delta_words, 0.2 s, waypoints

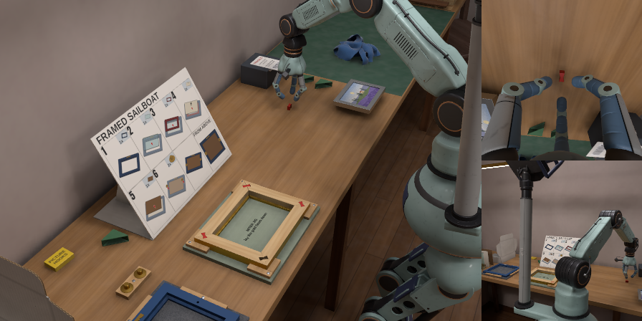R 167 964 1710, 0 100 0, -67 0 74, 37, tips 0 -26 147, 23 13 147, -23 13 147. Base. Camera 1021, 0 59 81, 100 0 0

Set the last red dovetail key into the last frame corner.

R down 5 away 3 tipaway 0 open 1t500500500i500500500m501500500
